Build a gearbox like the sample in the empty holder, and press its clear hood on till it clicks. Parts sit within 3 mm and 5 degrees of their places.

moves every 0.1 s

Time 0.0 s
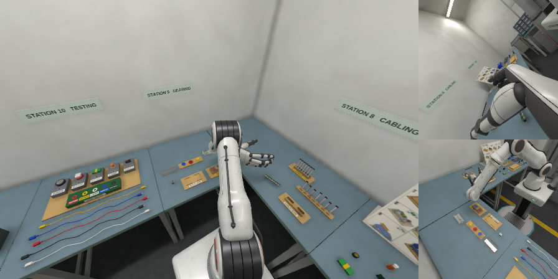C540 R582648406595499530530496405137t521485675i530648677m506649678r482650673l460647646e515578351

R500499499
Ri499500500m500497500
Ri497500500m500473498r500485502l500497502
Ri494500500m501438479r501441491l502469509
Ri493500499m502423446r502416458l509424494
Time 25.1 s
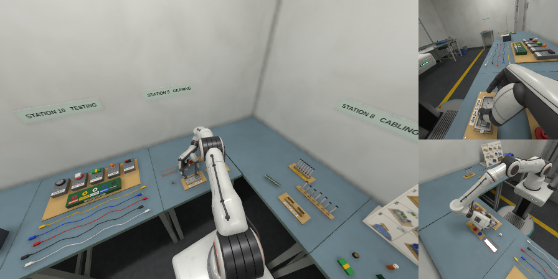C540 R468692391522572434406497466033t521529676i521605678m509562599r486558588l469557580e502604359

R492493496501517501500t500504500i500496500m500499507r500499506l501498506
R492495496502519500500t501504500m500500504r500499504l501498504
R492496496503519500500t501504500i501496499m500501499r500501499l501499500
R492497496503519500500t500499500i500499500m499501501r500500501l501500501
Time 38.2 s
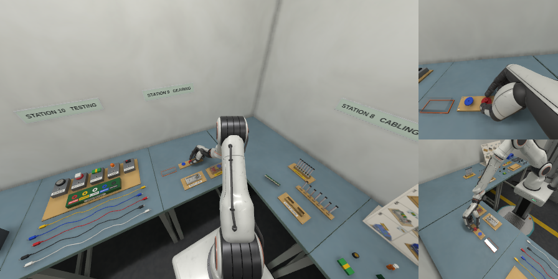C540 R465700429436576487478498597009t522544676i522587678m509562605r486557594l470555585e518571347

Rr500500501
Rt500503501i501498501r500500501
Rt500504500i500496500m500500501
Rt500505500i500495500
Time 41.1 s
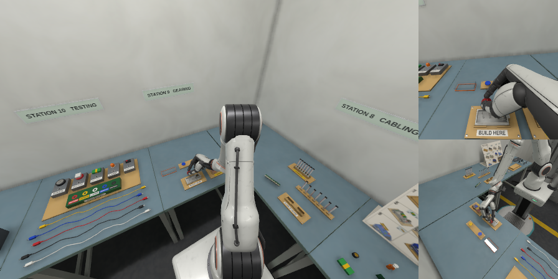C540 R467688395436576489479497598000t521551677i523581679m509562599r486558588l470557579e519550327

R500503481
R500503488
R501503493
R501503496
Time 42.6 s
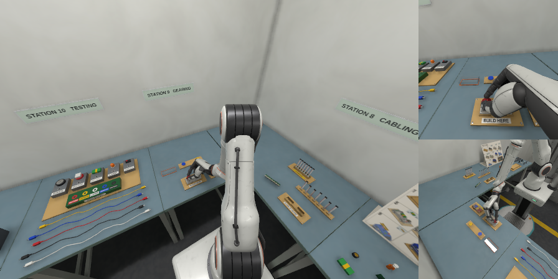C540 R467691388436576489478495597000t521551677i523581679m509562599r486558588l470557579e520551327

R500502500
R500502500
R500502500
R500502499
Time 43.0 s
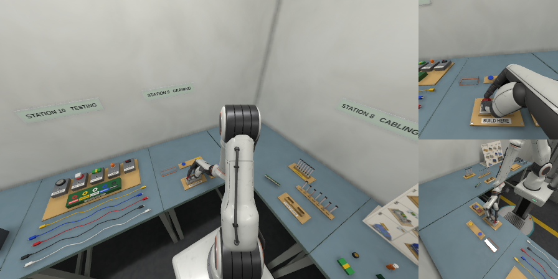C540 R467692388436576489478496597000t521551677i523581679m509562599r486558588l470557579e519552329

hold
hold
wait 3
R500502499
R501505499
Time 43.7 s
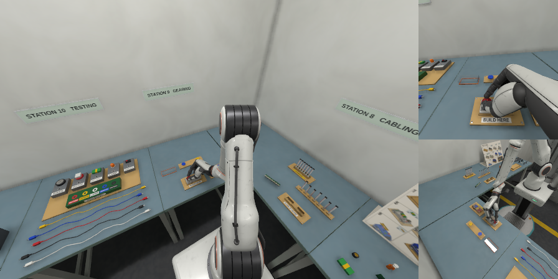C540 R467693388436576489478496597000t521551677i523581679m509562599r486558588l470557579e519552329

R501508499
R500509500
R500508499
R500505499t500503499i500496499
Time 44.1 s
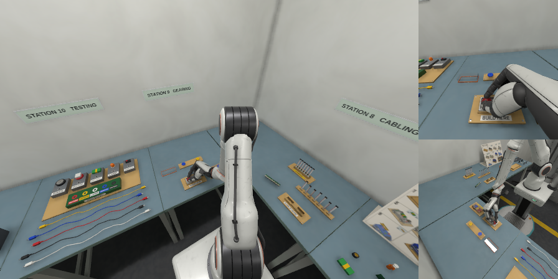C540 R467697388436576489478495597000t521551677i523581679m509562599r486558588l470557579e520555332

Rt500501500i500499500
R500499499t500499500i500501500
R500498499t500498500i500501500
R500496499t500497500i500502500
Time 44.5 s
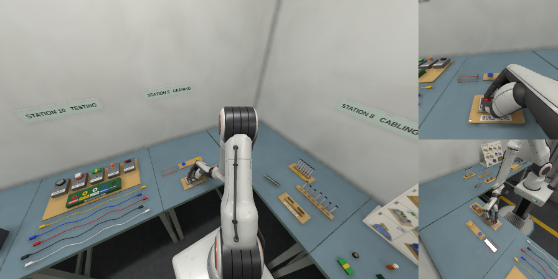C540 R467697388436576489478495597001t521550677i523582679m509562598r486558588l470557579e519555333

R501492499t500497500i500503500
R501487501t500495500i499506500m500500501r500500501l500500501
R503484511500498501500t500490500i499511500m500500503r500500503l500499502
R506485524500496502500t500486500i499515500m500499504
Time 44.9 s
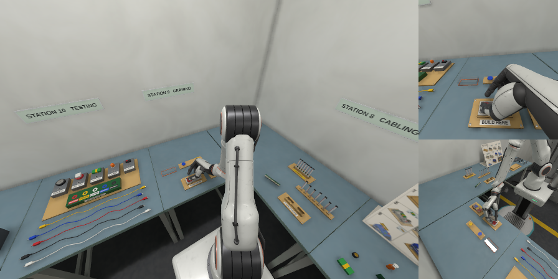C540 R468691391435575488476495597013t521542677i522590679m509562601r486558590l470556580e520552330

R511490539500494502500t500483500i499517500m500499504r500500503l500500502
R513495548499492503500t500488500m500500503r500500503l500500503
R514498553499491504500m500501503
R515500553499492504500r500499502
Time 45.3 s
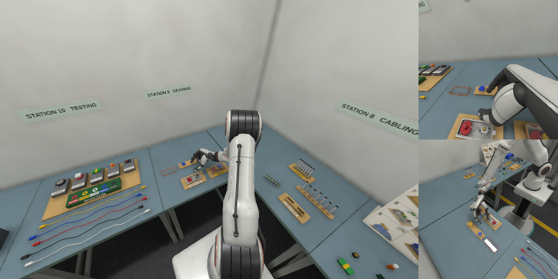C540 R473690411434572478464496593034t521528677i521604679m509562605r486558593l469556583e525560338

R514501552500492504500l501500501
R513502550500493503500
R511505539500495502500
R508508529501496502500
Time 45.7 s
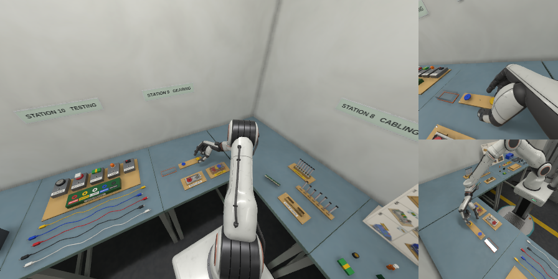C540 R478691430434569470454496589035t521527677i521605679m509562605r486557594l470556584e529577350

R504510517
R501509506501500501500
R499506501
R499504500
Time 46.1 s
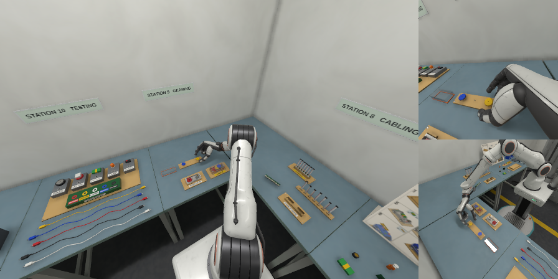C540 R479695434434568469453495588035t521527677i521605679m509562605r486557594l470556584e530584353

hold
hold
hold
hold
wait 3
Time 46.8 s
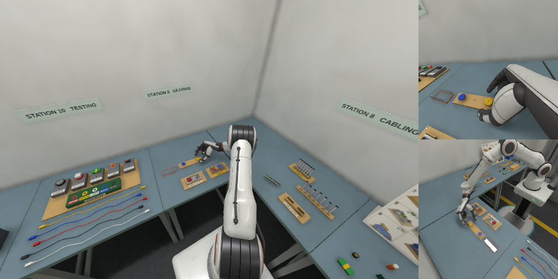C540 R479696434434569469453494588035t521527677i521605679m509562605r486557594l470556584e530584354

R499503502t500506500i500493500
R498507505
R497510504t500506500i500492500
R498509501t500505500i500496499
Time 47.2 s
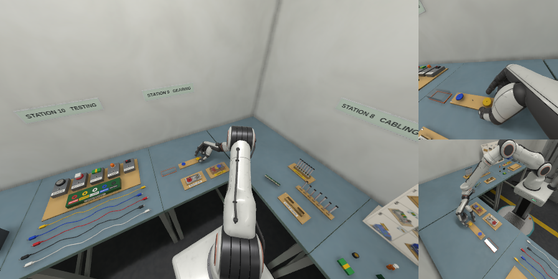C540 R478699435434568469453495588026t521533677i522598679m509562605r486557594l470556584e530588355

R499506500500501500500t500501500i500496499
R500503499t500503499i500495499m500500497r499501497l500500498
R500501499t500501500i500499500m499500500r499500500l500500501
Rt500504499i500497499m500500498r500500498l500500499
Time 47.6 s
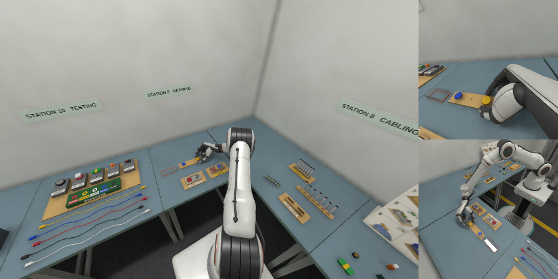C540 R478701435434568470454495589020t521536676i522593678m509562604r486557592l470556583e530589356

Rt500501500i500502500m500500502r500500502l500500501
Rt500502500i500499500r500500501
Rt500503501i500498501
Rt500504500
Rt500505500i500496500
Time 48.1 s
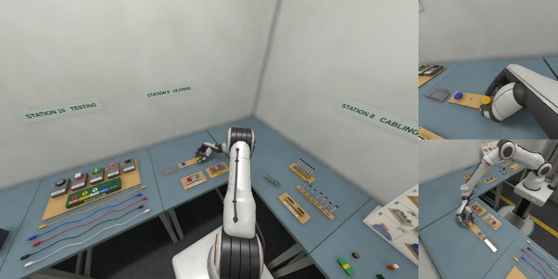C540 R478701436434568470454495589015t522540677i522592678m509562605r486557594l469556584e530589356

Rt500505500i500495500
Ri500495500
Rt499500500i500499500
Rt500503499i500496499m500500498r500500498l501500499
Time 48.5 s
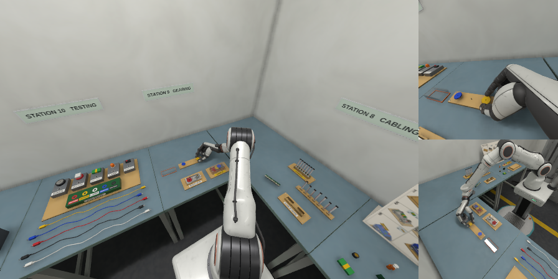C540 R478701436434568470454495589011t522543677i522589679m509562605r486557594l469556584e530589356

Rm500500496r500500496l501500497
Rt500506499i500495499m500499495r500500496l501500496
Rm500500495r500500496l500500496
Rt500505499m500500496r500501497l500501497
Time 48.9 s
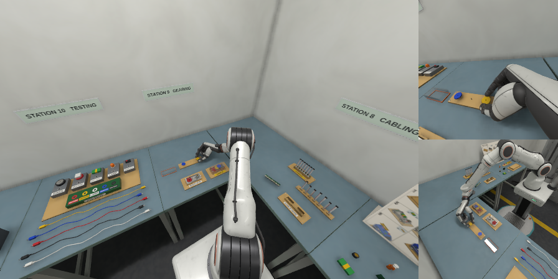C540 R478701436434568470454495589011t521543677i522588678m509562600r486557589l470556580e530589356

Rm500500497r500501497
hold
R500499499
R500498499
R500497499
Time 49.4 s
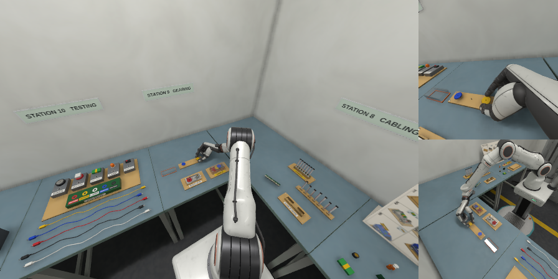C540 R478701436434568470454495589011t521543677i522588678m509562598r486558587l469557578e530589356

R500495499
R500491499
R500486497
R499480491
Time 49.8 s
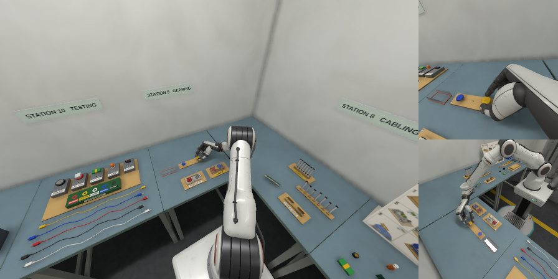C540 R478697435434568470454495589011t521543677i522588678m509562598r486558587l469557578e530586354

R498476482
R496481468
R494488455
R493495448
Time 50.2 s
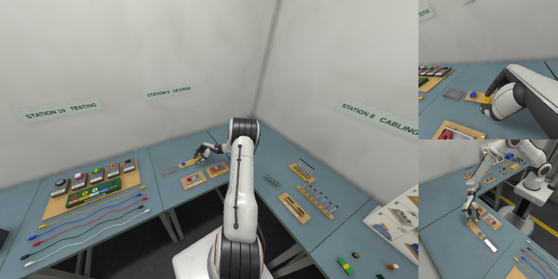C540 R476690420434569471455494589011t521543677i522588678m509562598r486558587l469557578e529573348

R493498447
R493500447499498501500
R494500452
R495501459
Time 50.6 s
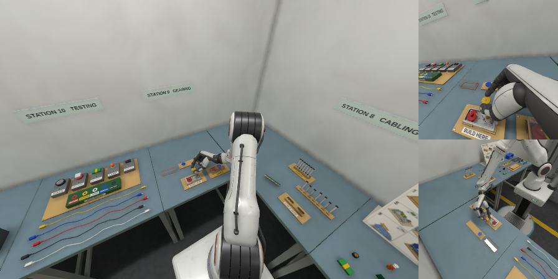C540 R474690401434569470454494589011t521543677i522588678m509562598r486558587l469557578e528563340

R497501468
R498502478
R499502486
R499503493
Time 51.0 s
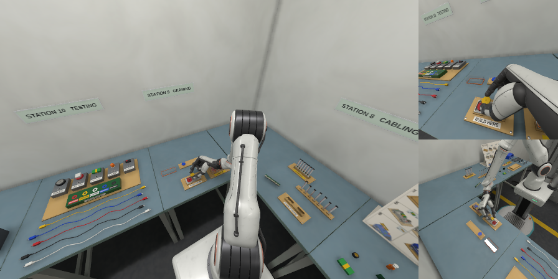C540 R473691391434568470454494588011t521543677i522588678m509562598r486558587l469557578e528560338

R499503496
hold
hold
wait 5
R500500499
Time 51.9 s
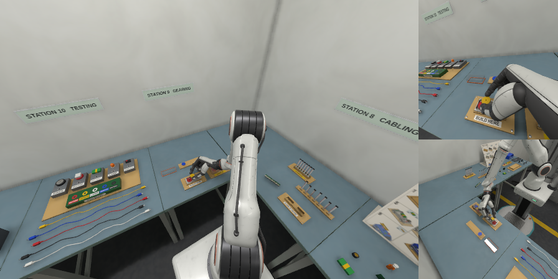C540 R473692390434568469453495588011t521543677i522588678m509562598r486558587l469557578e528561338

R500501499501501501500
R500502500
R499502500
R499501500
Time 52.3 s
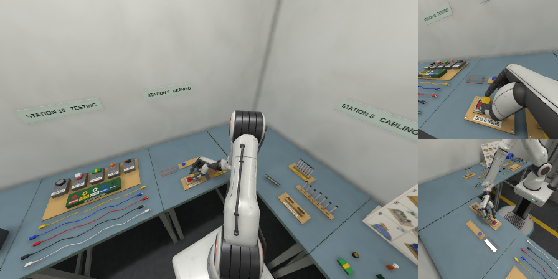C540 R472693390433568470454493589011t521543677i522588678m509562598r486558587l469557578e528562339

R499502499
R500502499
R500502499
hold
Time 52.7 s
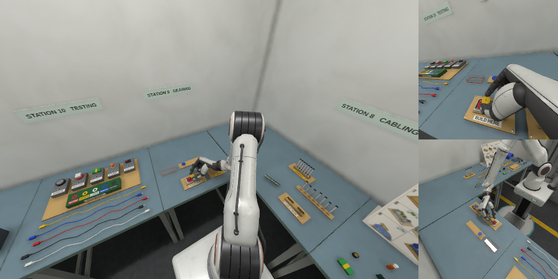C540 R472694391433568470454493589011t521543677i522588678m509562598r486558587l469557578e528563340

hold
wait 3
R500502499
R500504499
R500506499
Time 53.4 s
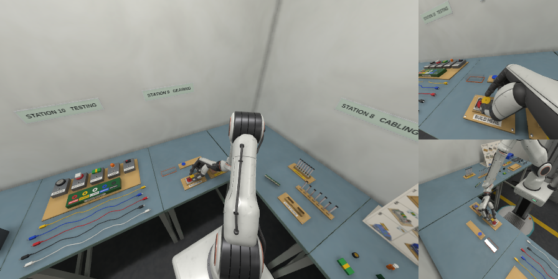C540 R472695390433568470454494589011t521543677i522588678m509562598r486558587l469557578e528564341

R500507499
R500506499
R500504499t501504499i501497499m500500499r500501499
Rt500501500i500499500r500501500
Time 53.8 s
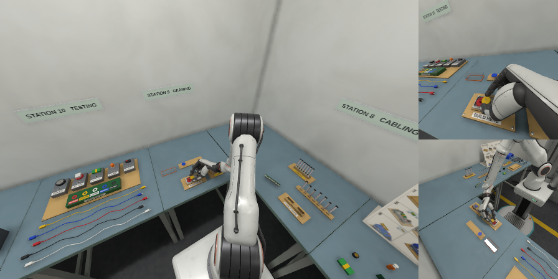C540 R472698390433568470454493589011t521543677i522588679m509562598r486558587l469557578e528566342

R501499500t500499500i500501500m500500501r500499500
R501497500t500498500m500500501r500499500
R500496499t500498500i500502500
R500491499t500497500i499503500
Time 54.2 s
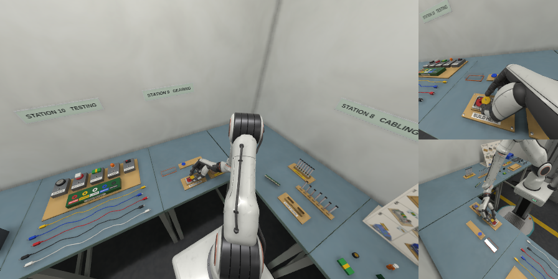C540 R472697391433568470454493589013t521542677i522589679m510562598r486557587l469557578e528565342

R499486501t500495500i499506500m500500501r500500501l500500501
R494483509t500490500i499511500m500500503r500500503l500500502
R487484518501500499500t500488500i500513500m499500503r500501505l501498504
R480489530501499497500m499500503l501498504
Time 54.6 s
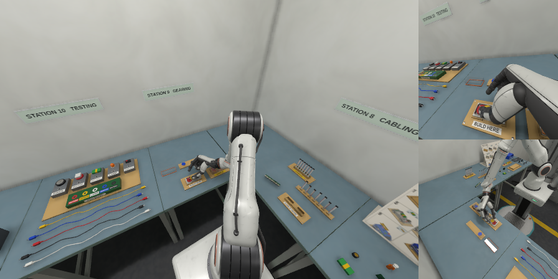C540 R469691395433568471454493589028t521532677i521600679m509562601r486557589l469556581e526562339

R475494539501500497500i500505499m499500503r500500503l501499503
R472498543501500497500t500499500m500500503r499499502l500500502
R473501541502500497500m500500503r499499502
R478505534502501497500
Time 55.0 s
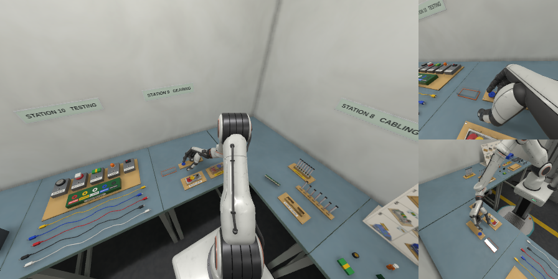C540 R458690412437572470452495588035t521528677i521605678m509562604r486557593l470555584e519567343

R484508525r500500501
R491510514
R497510505
R500507501
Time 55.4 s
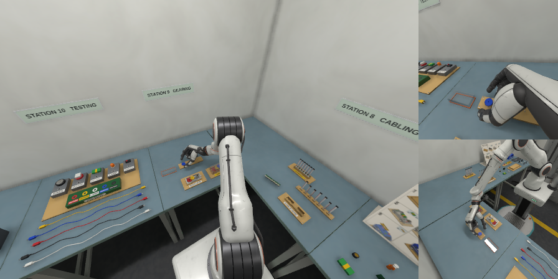C540 R453694420438573470453495588035t521528677i521606678m509562605r486557594l469555584e516572347

R500505500
hold
hold
hold
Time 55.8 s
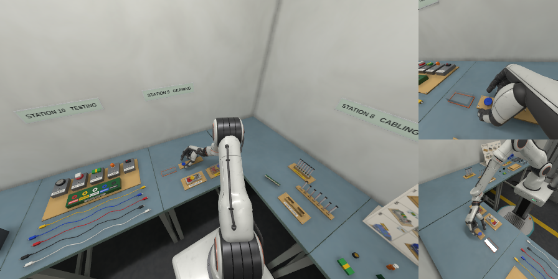C540 R453695420438573472453494588035t521528677i521606678m509562605r486557594l469555584e515573348

hold
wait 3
R499503502501500499500t500506499i500495500
R497507506i500490500
R497510505500500499500t500505500
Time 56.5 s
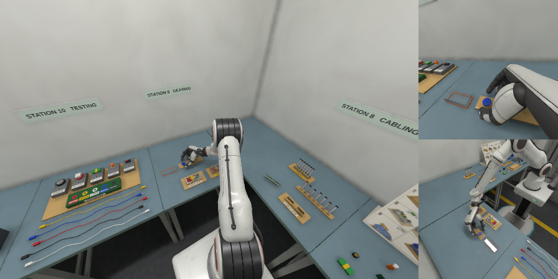C540 R453698422438574472453494588027t521533676i522599678m509562605r486557594l469555584e515574349

R499510502t500503500i500496500
R500506500t500503500i500498500
R500503499t500504500
R500501499t500502500i500497500m500500499r500500499l501500499
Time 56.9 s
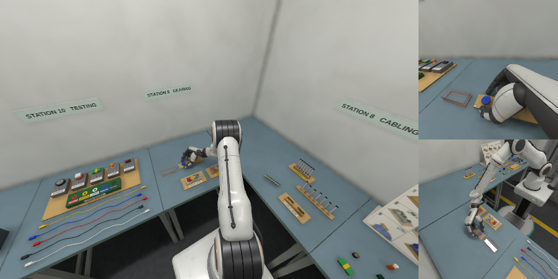C540 R452701422439574472453495588022t521536676i522597678m509562605r486557594l469555584e515577350

Ri499499500m500500501r500501500l501500500
Rt500501500i500498500m500500499
Rt500503499i500497499m500500497r500501497l500501498
Rt500504500i500495500m500500501r500500501l500500501
Rm500500502r500499501l500500501
Rt500502501
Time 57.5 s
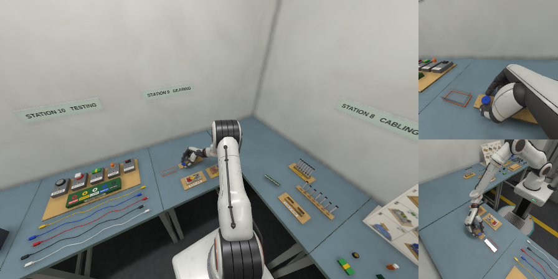C540 R452701422439574472453495588016t521540676i522592678m509561605r486557594l470555584e515577350

Rt500503500i500495500
Rt500504500i500495500
Rt500505500i500499500
hold
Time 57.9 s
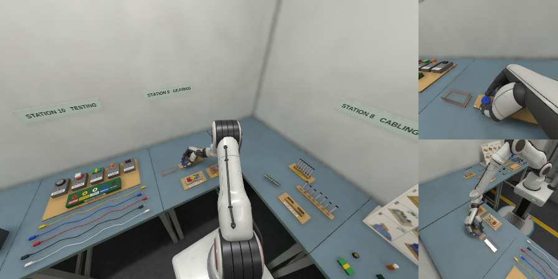C540 R452701422439574472453495588012t522543677i522590679m509562605r486557594l470555585e515577350

Rt500501500i501495499
Rt500503499i501493499m500500496r500501497l501500497
Rr500500496
Rm500500495r500500496l501501496
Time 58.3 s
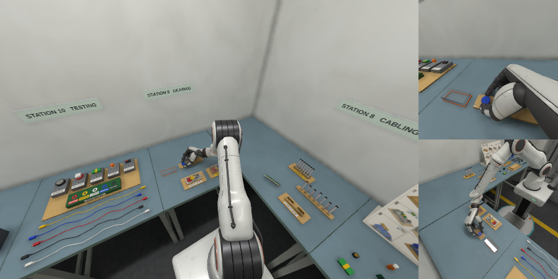C540 R452701422439574472453495588012t522543677i522590679m509562602r486557591l470556582e515577350

Rm500500495r500500496l500501497
Rt500503499r500501497l500501497
hold
Rm500500499r500501498
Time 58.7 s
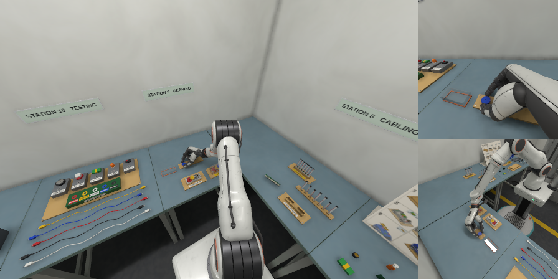C540 R452701422439574472453495588012t522543677i522590679m509562598r486558587l470557579e515577350

R500498499
R500497499
R500496499
R500493499
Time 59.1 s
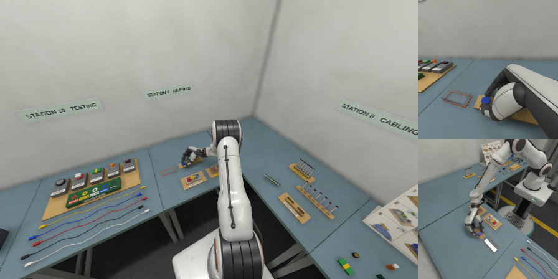C540 R452700422439574472453495588011t522543677i522588679m509562598r486558586l470557578e515576350

R500490499
R502485496
R506480492
R513479485
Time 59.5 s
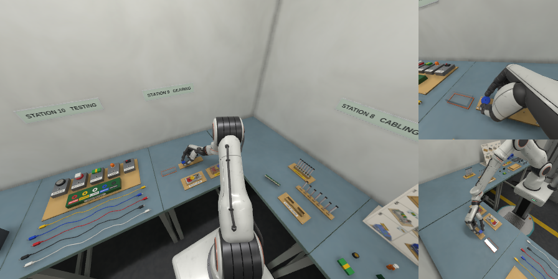C540 R454693420439574472454494588011t522543677i522588679m509562597r486558586l470557578e515572347

R521483475
R527490466
R530495462500500501500
R530499463
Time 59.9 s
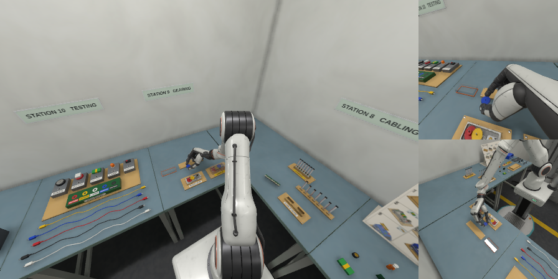C540 R466689406438574474454493589011t522543677i522588679m509562597r486558586l470557578e521562340

R528500465
R523501470
R518502476
R513503483
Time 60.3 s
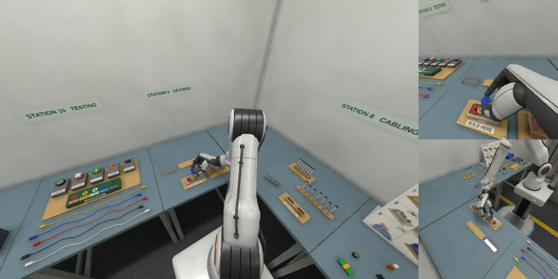C540 R475690395438574474455493589011t522543677i522588679m509562597r486558586l470557578e527558336

R509503488
R505503493
R503502497500499500500
R501502498
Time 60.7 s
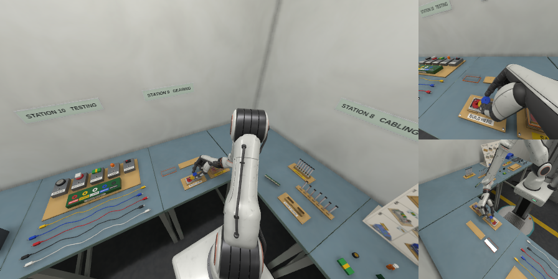C540 R477691392438574473454494588011t522543677i522588679m509562597r486558586l470557578e528558336

hold
hold
hold
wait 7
R500500500499500500500
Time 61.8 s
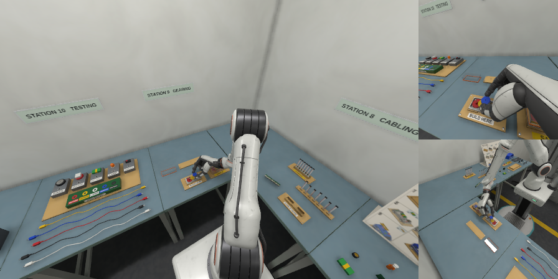C540 R477692392438574472453494588011t522543677i522588679m509562597r486558586l470557578e528559336

R500501501
R500501501499500500500
R500501500
R499502499
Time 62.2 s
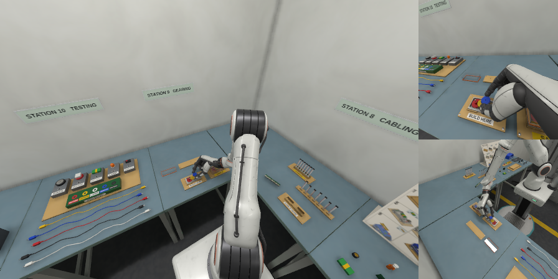C540 R477692393438573471453495588011t522543677i522588679m509562597r486558586l470557578e528560337

R499502499
R500502499
hold
R501501499
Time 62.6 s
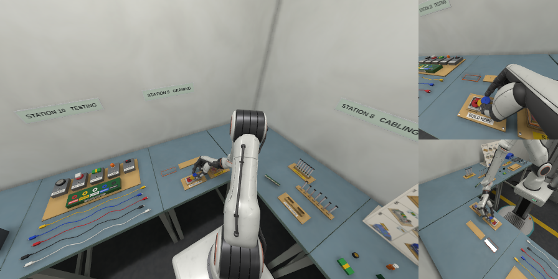C540 R477694393438573471453495588011t522543677i522588679m509562597r486558586l470557578e528560337

R500500499
hold
hold
hold
R500501499
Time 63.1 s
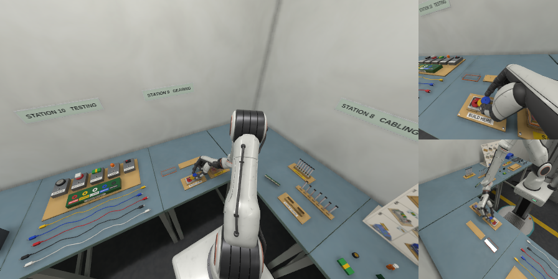C540 R477694393438573471453495588011t522543677i522588679m509562597r486558586l470557578e528560338

R500503499
R500505499
R500506499
R500505499
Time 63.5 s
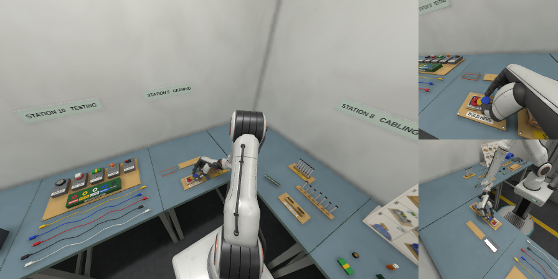C540 R476696393438573471453495588011t522543677i522588679m509562597r486558586l470557578e529562339

Ri500497499
Rt500501500i500499500
Rt500499500i500501500
R500498500t500498500i500501500
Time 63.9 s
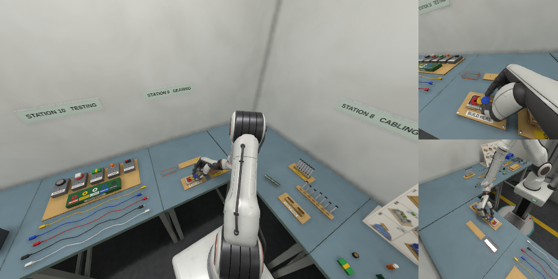C540 R476697393438573471453495588012t522542677i522589679m509562597r486558586l470557578e529562339

R500496500t500498500i500502500
R500492499t500497500i499503500
R499488499t500495500i499507500m500500501r500500501l500500501
R491486502t500490500i499511499m500500503r500500503l500500502
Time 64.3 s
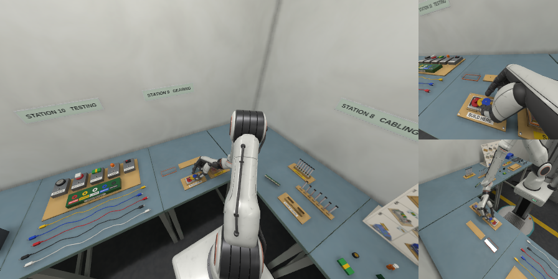C540 R476694393438573472454495588017t521539677i522592679m509562598r486558587l469557579e528560338

R481487504t500487500i500514499m500499505r500498504l501498504
R468491507499501499500t500492500i500510500m500499505r500498504l501498504
R460495510i500505500m499500503r500500503l500500502
R455498511m499501503r500500502l500500502
